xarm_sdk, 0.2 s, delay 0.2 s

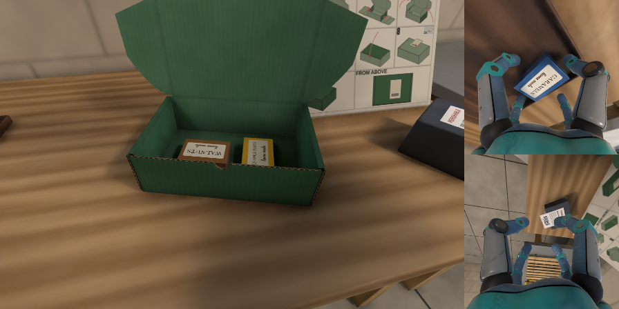R 425 -328 1089, 1 0 -100, 97 -26 1, 56, tips 0 -34 123, 34 0 123, 0 35 123, -34 0 123. L 243 663 787, -1 1 -100, -90 -44 0, 87, tips 0 50 123, 50 0 123, 0 -50 123, -50 0 123. Base. Head 7 42. Camera 160 10 1050, 74 9 -67, 12 -99 0
right.set_servo_cartesian([424.7, -327.7, 1089.1, 179.6, -0.2, 75.1])
right.set_gripper_position(374)
right.move_thumb(0.0, -34.4, 122.7)
right.move_index(34.0, 0.0, 122.6)
right.move_middle(0.0, 34.6, 122.7)
right.move_ring(-34.2, 0.0, 123.4)
left.set_servo_cartesian([243.4, 663.4, 787.1, 179.9, 0.5, -63.9])
left.set_gripper_position(588)
left.move_thumb(0.0, 50.4, 123.0)
left.move_index(50.1, 0.0, 123.1)
left.move_middle(0.0, -50.2, 123.3)
left.move_ring(-50.4, 0.0, 123.1)
base.move(0.0, 0.0, 0.0)
head.move(7.0, 41.9)

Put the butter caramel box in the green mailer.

right.set_servo_cartesian([424.6, -327.9, 1089.1, 179.6, -0.2, 75.1])
right.set_gripper_position(378)
right.move_thumb(0.0, -35.0, 122.8)
right.move_index(34.0, 0.0, 122.7)
right.move_middle(0.0, 34.7, 122.4)
right.move_ring(-34.9, 0.0, 123.0)
left.set_servo_cartesian([243.9, 663.5, 784.9, 180.0, 0.6, -63.9])
left.set_gripper_position(590)
left.move_thumb(0.0, 50.5, 122.9)
left.move_index(50.2, 0.0, 122.9)
left.move_middle(0.0, -50.3, 123.0)
left.move_ring(-50.8, 0.0, 123.1)
